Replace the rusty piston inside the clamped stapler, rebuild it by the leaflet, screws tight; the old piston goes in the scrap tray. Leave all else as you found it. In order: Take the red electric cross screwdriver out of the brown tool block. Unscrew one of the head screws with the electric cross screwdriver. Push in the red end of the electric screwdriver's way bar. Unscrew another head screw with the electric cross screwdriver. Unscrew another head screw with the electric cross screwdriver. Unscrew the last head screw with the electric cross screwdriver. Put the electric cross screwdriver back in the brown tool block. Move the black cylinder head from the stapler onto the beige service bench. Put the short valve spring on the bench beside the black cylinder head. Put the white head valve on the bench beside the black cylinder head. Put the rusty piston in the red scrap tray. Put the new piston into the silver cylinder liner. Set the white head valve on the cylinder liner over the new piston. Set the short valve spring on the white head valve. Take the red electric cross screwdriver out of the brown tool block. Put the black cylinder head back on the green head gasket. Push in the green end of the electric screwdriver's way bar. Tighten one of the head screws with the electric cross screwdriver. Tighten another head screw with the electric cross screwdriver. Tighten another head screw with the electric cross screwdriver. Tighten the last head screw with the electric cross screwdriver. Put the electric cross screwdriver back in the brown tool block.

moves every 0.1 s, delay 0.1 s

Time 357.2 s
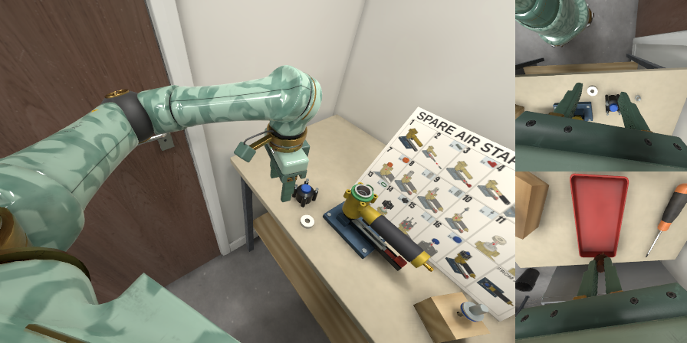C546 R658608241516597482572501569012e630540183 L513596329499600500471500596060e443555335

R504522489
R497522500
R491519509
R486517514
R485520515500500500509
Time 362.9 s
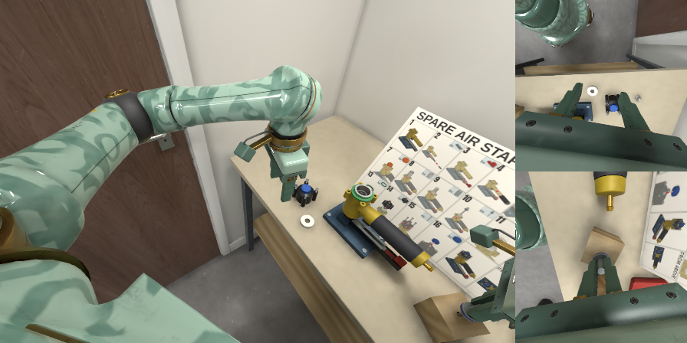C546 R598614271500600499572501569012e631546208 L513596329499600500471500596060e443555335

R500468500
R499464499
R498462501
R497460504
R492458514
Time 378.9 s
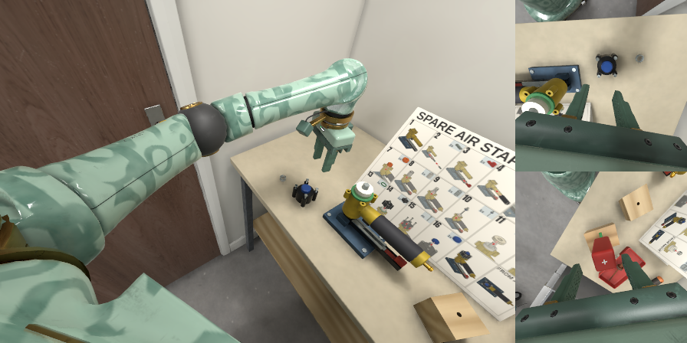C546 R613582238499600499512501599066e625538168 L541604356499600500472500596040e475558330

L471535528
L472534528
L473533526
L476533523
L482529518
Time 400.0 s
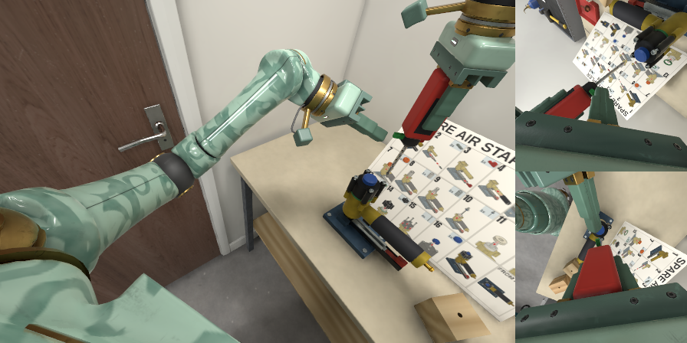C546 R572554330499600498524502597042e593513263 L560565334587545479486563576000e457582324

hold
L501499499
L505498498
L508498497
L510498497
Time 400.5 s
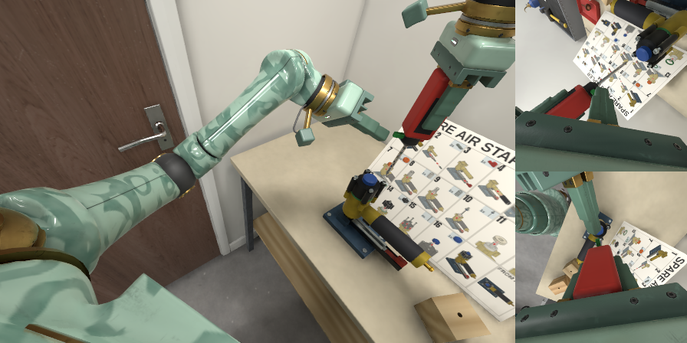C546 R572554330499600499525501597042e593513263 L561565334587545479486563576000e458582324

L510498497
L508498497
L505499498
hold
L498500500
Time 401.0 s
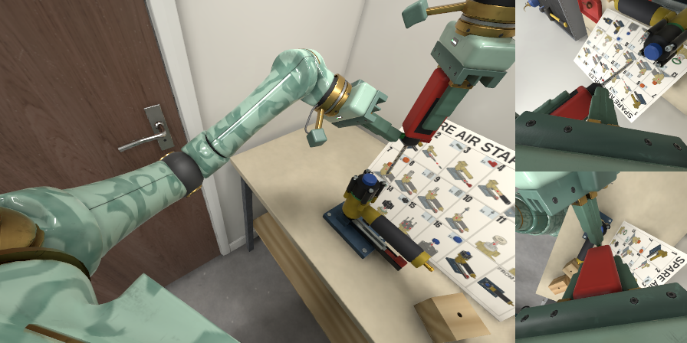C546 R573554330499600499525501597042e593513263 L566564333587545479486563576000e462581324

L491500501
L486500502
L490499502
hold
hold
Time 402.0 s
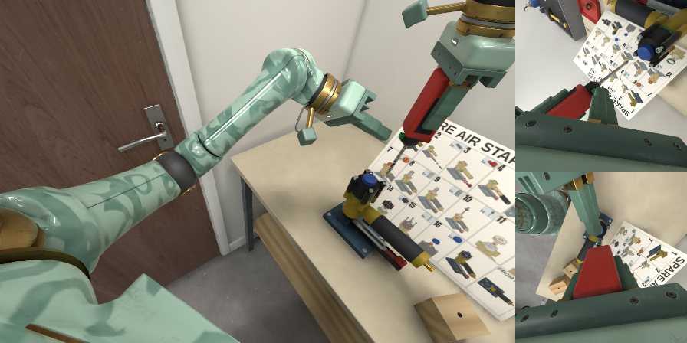C546 R572554330499600499525501597042e593513263 L562564334587545479486563576000e459581324

L462511508504500516540e475483512
L453518510506500525540e473471517
L451521511507501530536e475464518
R500500499 L452521511508501532500e480461516
R502503498 L452520511508500532500e485461513
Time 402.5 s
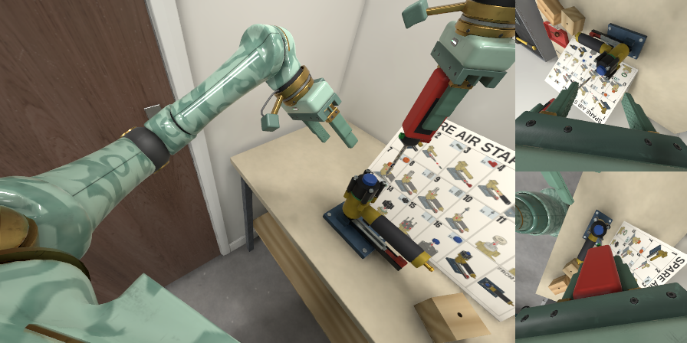C546 R572554330499600499525501597042e593513263 L540572339564575485465546581072e446571330

R503506497 L452519510508500532500e489463511
R502506497 L452519510508500532500e493466509
R501504499 L454517511507500531500
R500504500 L461513509506500527500
R499505499 L470509507505500521500
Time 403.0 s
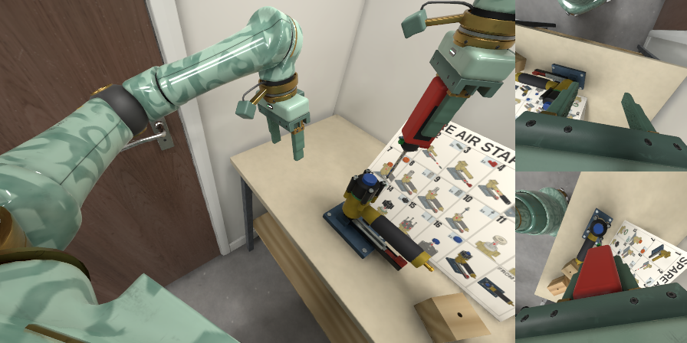C546 R573557330499600499525501597042e595515262 L515582345514599497448510585072e440553335

R499503499 L483505503503500512500
L493502501
R499499499
hold
hold
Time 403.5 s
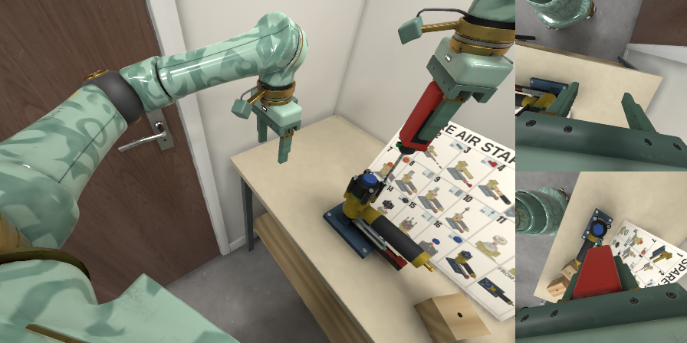C546 R573559330499600499525501597042e596516262 L509584347500600501447499585072e440547336

hold
L501499498
R500498498
hold
L500499499
hold
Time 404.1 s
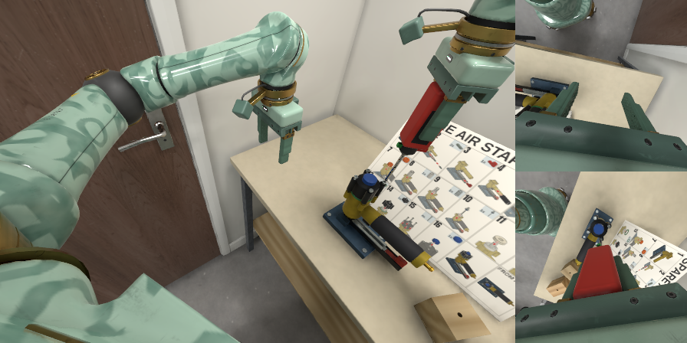C546 R573559329499600499525501597042e596516262 L509584346500600501447499585072e440547336

hold
R500504500
R500509499
R500507499
hold
hold
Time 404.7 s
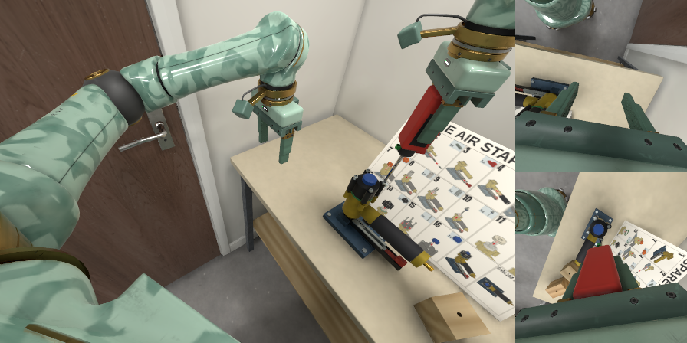C546 R574560330499600500525501597042e597517262 L509584346500600501447499585072e440547337

R500506500
hold
hold
hold
R500506500
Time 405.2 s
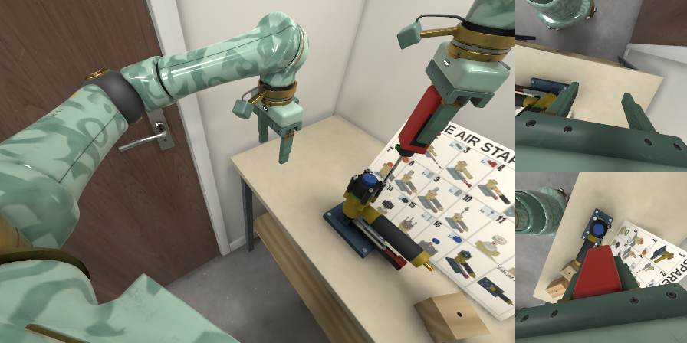C546 R574560330499600499525501597042e597517262 L509584346500600501447499585072e440547337

hold
hold
hold
R500506500
hold
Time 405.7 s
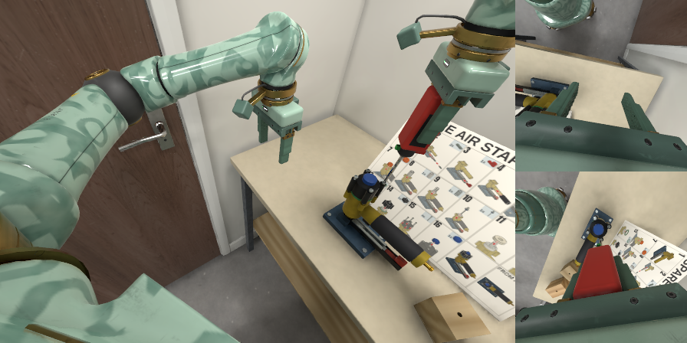C546 R573560330499600499525501597042e597517262 L509584346500600501447499585072e440547337

hold
R500507500
hold
hold
hold
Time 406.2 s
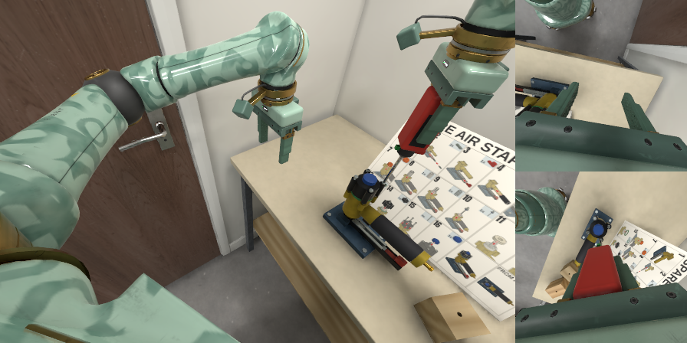C546 R573560330499600500525500597042e597517262 L509584346500600501447499585072e440547337

hold
hold
hold
hold
hold
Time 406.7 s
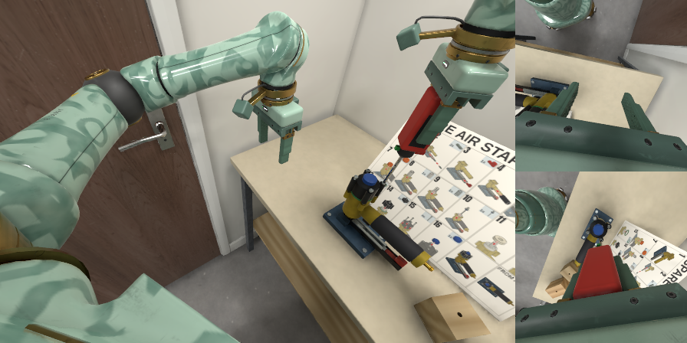C546 R573561330499600499525501597042e597517262 L509584346500600501447499585072e440547337

hold
hold
hold
hold
hold
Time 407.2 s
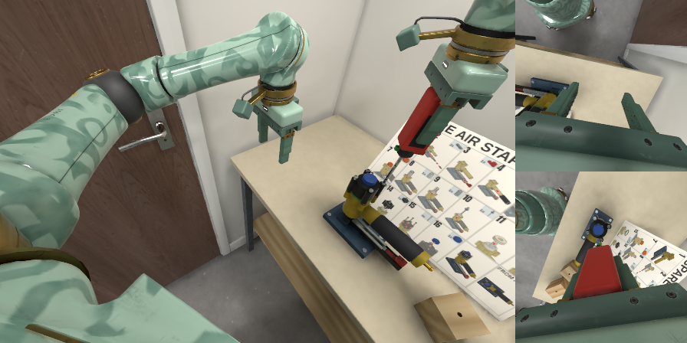C546 R573561330499600499525501597042e597517262 L509584346500600501447499585072e440547337

hold
hold
hold
hold
hold
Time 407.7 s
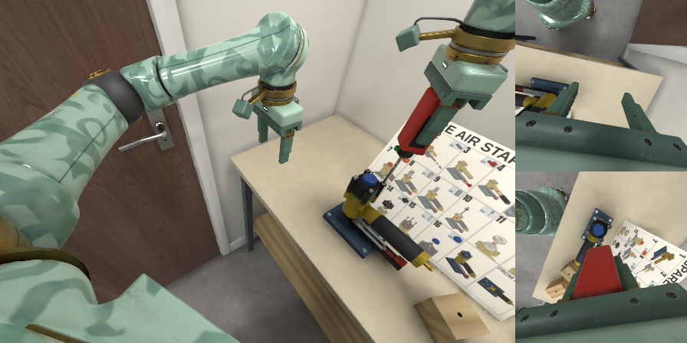C546 R573561330499600500524501597042e597517262 L509584346500600501447499585072e440547337

hold
hold
hold
hold
hold
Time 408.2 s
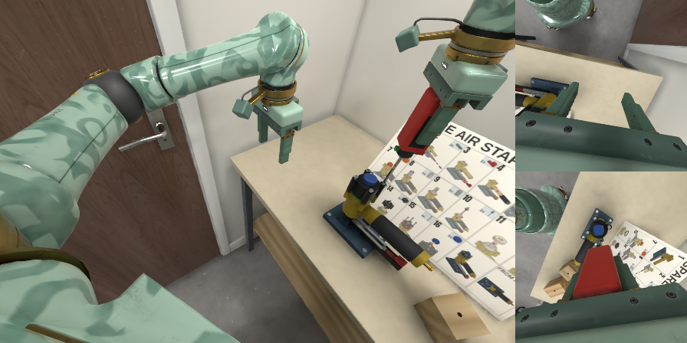C546 R573561330499600500522500597042e597517262 L509584346500600501447499585072e440547337

hold
hold
R500502499499498500500
R500498499499495500500
R500493499499496500500
R499487499500498500500
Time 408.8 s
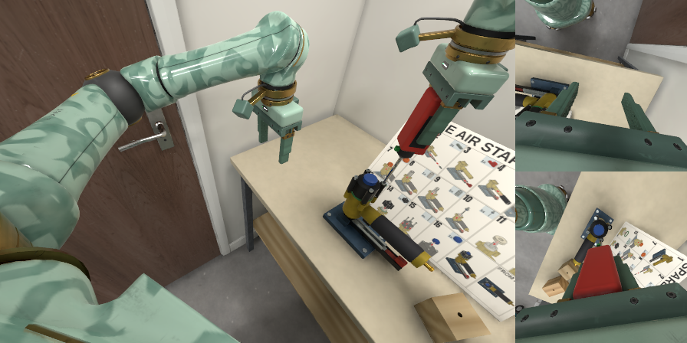C546 R573561329499600499521501598042e597517262 L509584346500600501447499585072e440547336

R496484499
R493486501500501500500
R484490504500502500500
R476493505500503500500
R472496505500504500500
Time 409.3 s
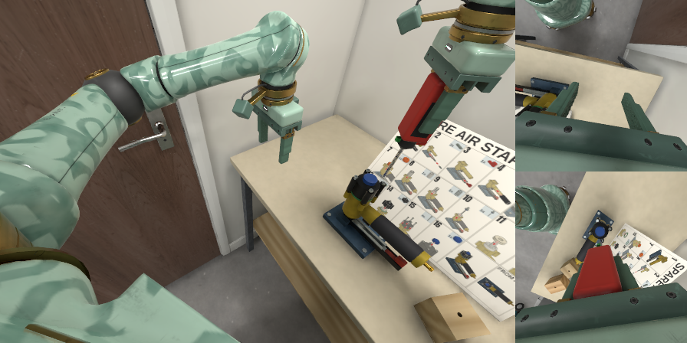C546 R570555330499600499519501598042e593513263 L509584346500600501447499585072e440547336

R473499505500503500500
R480502504501502500500
R488505502501502500500
R495506500500501500500
R499505499
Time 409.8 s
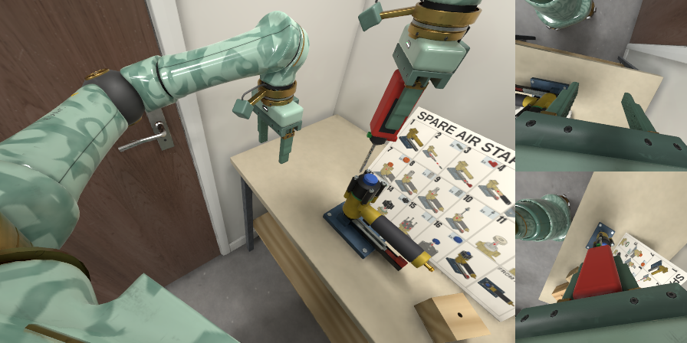C546 R559556333499600499525501597042e586513267 L509584346500600501447499585072e440547336

R500506499
R500507499
R500504499
hold
hold
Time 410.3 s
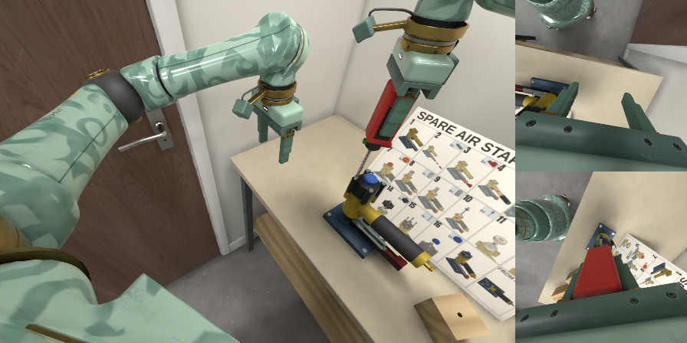C546 R558559333499600499524501597042e587515268 L509584346500600501447499585072e440547336

R500502500
R500504500
R500505499
hold
R500505500
hold
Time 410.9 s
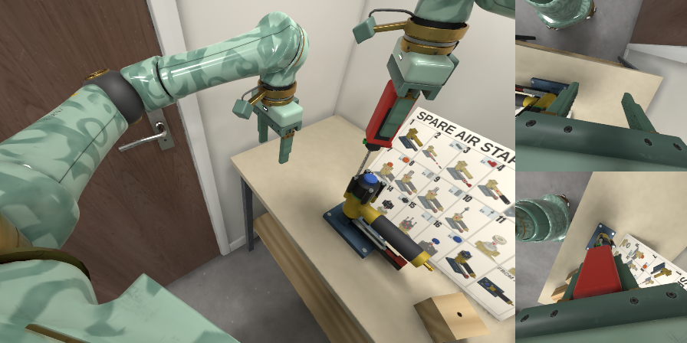C546 R558559333499600499524501597042e587516268 L509584346500600501447499585072e440547337

hold
hold
hold
R500505501
R499505501
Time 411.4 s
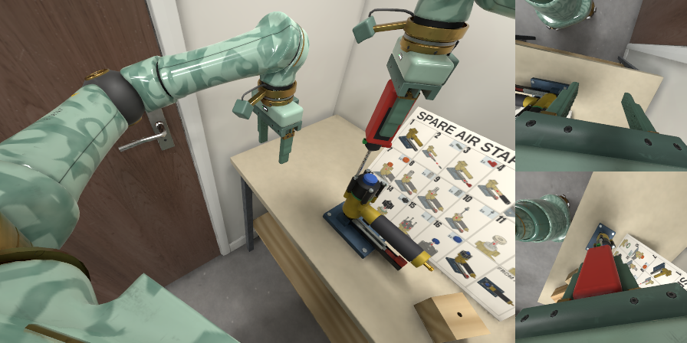C546 R558559333499600499524501597042e587516268 L509584346500600501447499585072e440547337

hold
hold
hold
hold
R500505499
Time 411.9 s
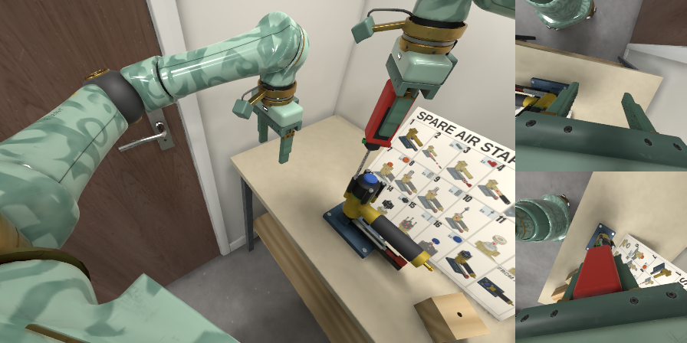C546 R558559333499600499524501597042e586515268 L509584346500600501447499585072e440547337

R501505498
hold
hold
hold
hold
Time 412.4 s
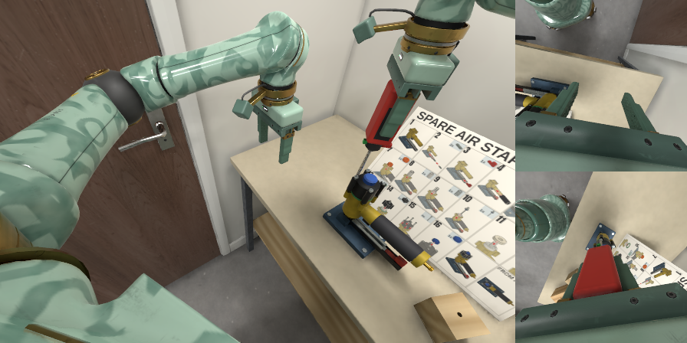C546 R558559333499600500524500597042e587516268 L509584346500600501447499585072e440547337

hold
R501505500
R501505501
R501505501
hold
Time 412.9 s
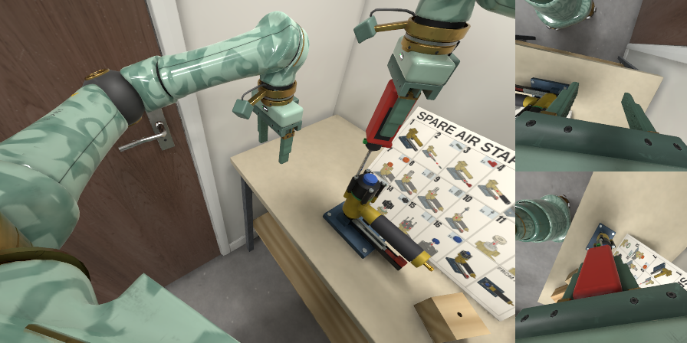C546 R559559333499600499524501597042e587516268 L509584346500600501447499585072e440547337

hold
hold
R499505501
R497505501
R497505501
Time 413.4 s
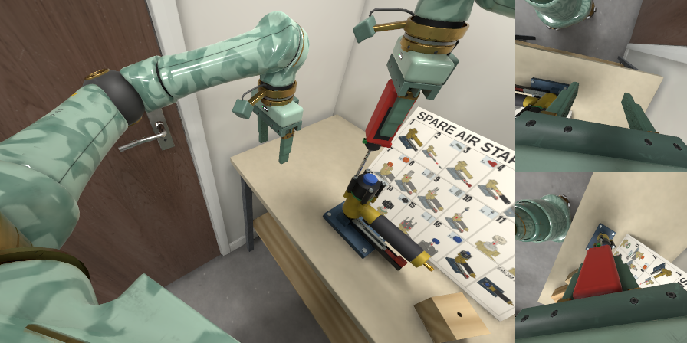C546 R558559333499600499524501597042e587516268 L509584346500600501447499585072e440547337

hold
hold
hold
hold
R501505497
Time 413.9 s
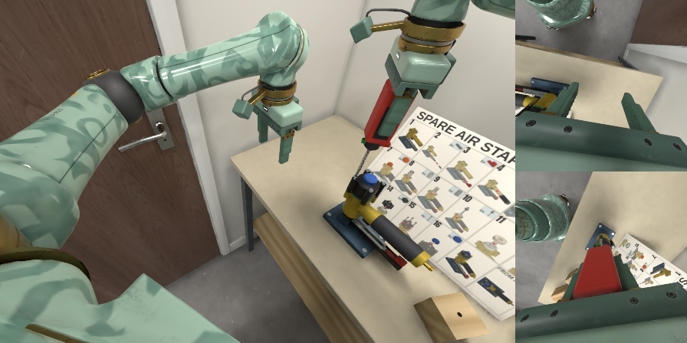C546 R558559333500600499524501597042e586515268 L509584346500600501447499585072e440547337

R502505495e509509499
R502505496e507509499
Re502504500
hold
hold
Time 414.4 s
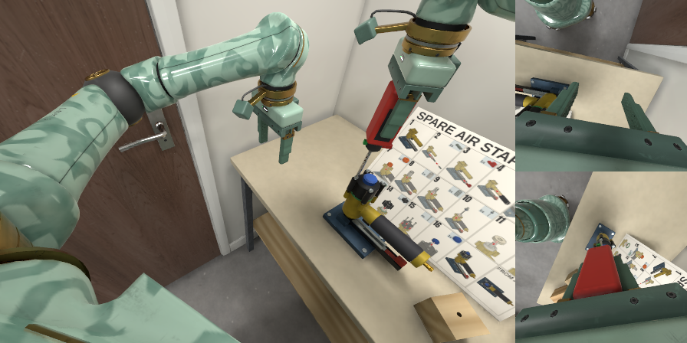C546 R559560332499600501524500597042e589517267 L509584346500600501447499585072e440547337

hold
hold
hold
R501505502
R502505504
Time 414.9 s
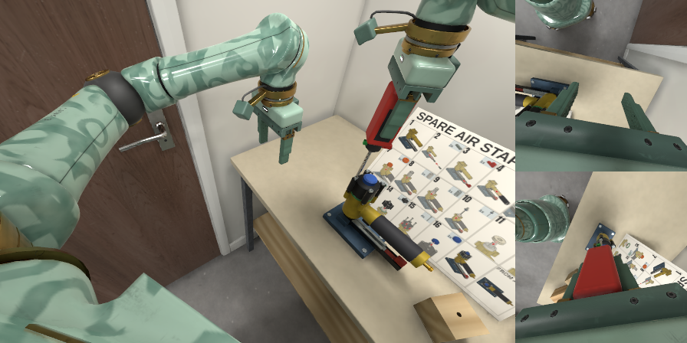C546 R559560332499600501524500597042e589517267 L509584346500600501447499585072e440547337

R502505504
hold
hold
hold
hold
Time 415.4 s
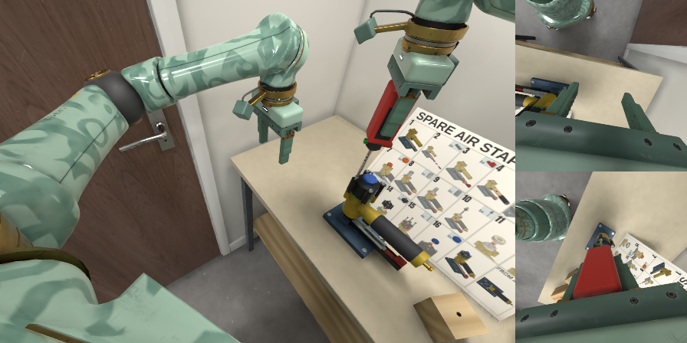C546 R559560334499600499524501597042e586517269 L509584346500600501447499585072e440547337

hold
hold
R497505500
R493505499
hold
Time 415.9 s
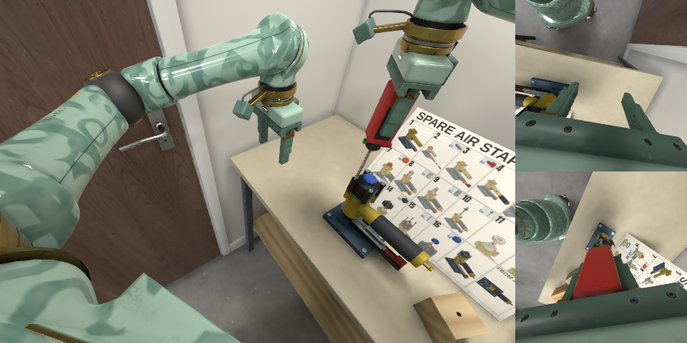C546 R558560334499600499525501597042e586517269 L509584346500600501447499585072e440547337

hold
hold
hold
hold
hold
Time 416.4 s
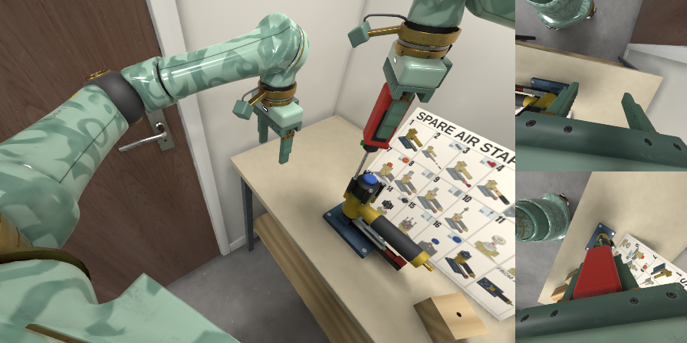C546 R558561333500600499525501597042e586517269 L509584346500600501447499585072e440547337

R500504499
R502506498
R502507499
hold
R500507500
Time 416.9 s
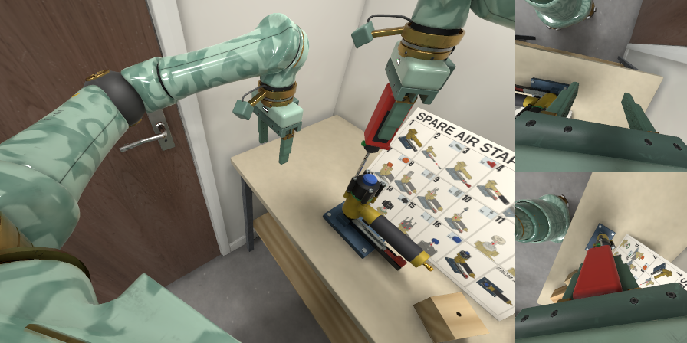C546 R558561333499600500524500597042e588518268 L509584346500600501447499585072e440547337

hold
R500508500
hold
hold
hold
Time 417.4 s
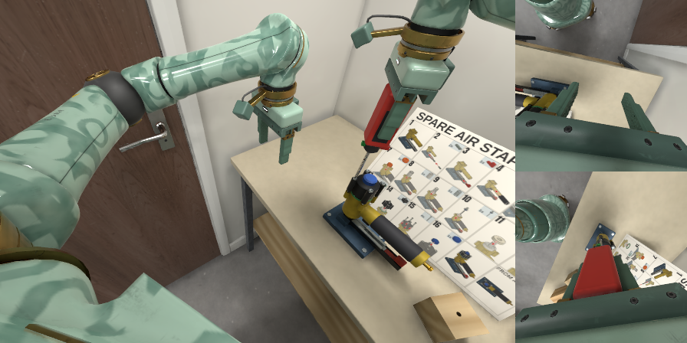C546 R558561333499600500524500597042e588518269 L509584346500600501447499585072e440547337

R500508500
hold
hold
R501508500
R500508500
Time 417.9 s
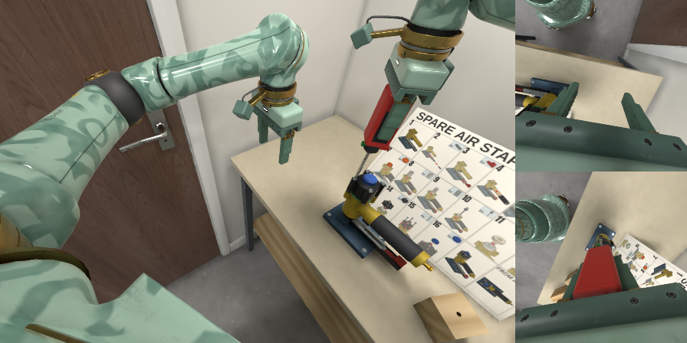C546 R558561333499600500524500597042e587518268 L509584346500600501447499585072e440547337

hold
hold
hold
hold
hold
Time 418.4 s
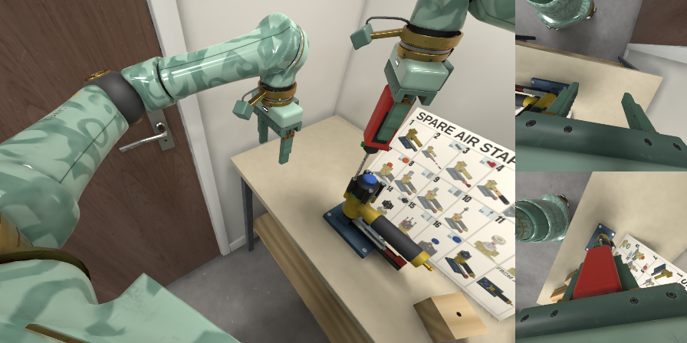C546 R558561333500600500524500597042e588518268 L509584346500600501447499585072e440547337

hold
R501507500
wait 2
R501503500499499501500
R501498500499496500500
R500493500499496500500
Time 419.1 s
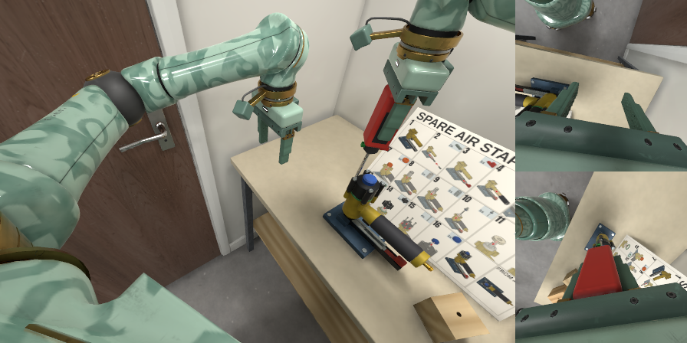C546 R558561333499600500521500598042e588518268 L509584346500600501447499585072e440547337

R500487498
R501484496
R503485493500501500500
R508490487500503500500
R512494480500505500500
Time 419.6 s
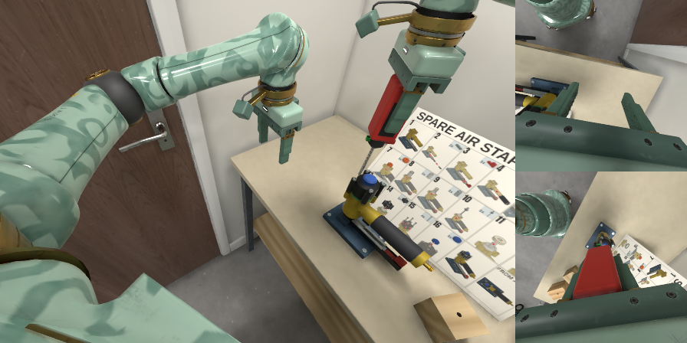C546 R559556332499600499518501598042e587514267 L509584346500600501447499585072e440547336

R512499479500505500500
R510503483500503500500
R505505491
R501506497
R499507499
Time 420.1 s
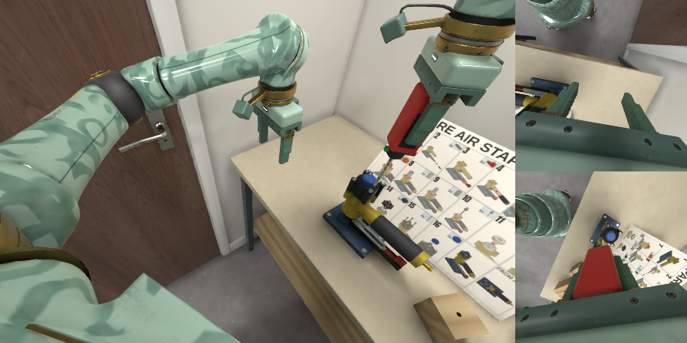C546 R564557324500600499524501597042e597515261 L509584346500600501447499585072e440547336

R500507499500501500500
R500504499
hold
hold
hold
R500504500
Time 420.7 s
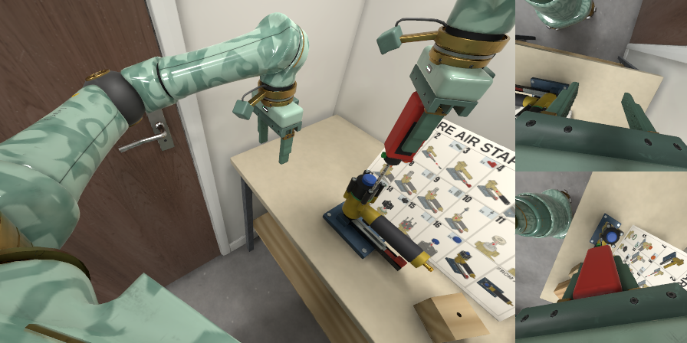C546 R564560324500600499525501597042e598517261 L509584346500600501447499585072e440547336

R500509500
R500508499
hold
R501508500
hold
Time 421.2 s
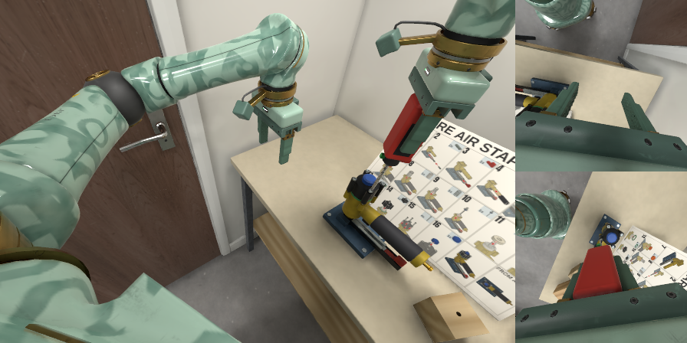C546 R564561324500600500525500597042e599517262 L509584346500600501447499585072e440547337

hold
hold
R500509500
hold
hold
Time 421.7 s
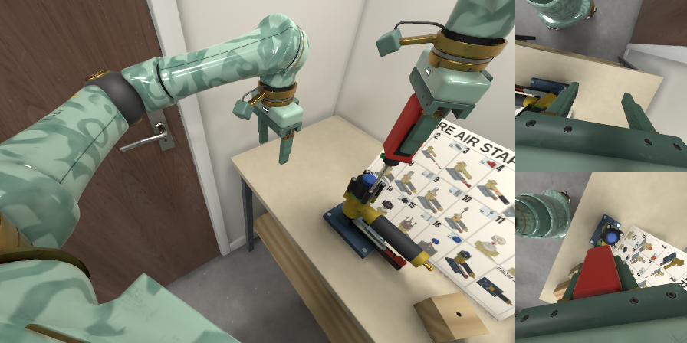C546 R564561324499600500525500597042e599517262 L509584346500600501447499585072e440547337

hold
hold
R501509500
hold
hold
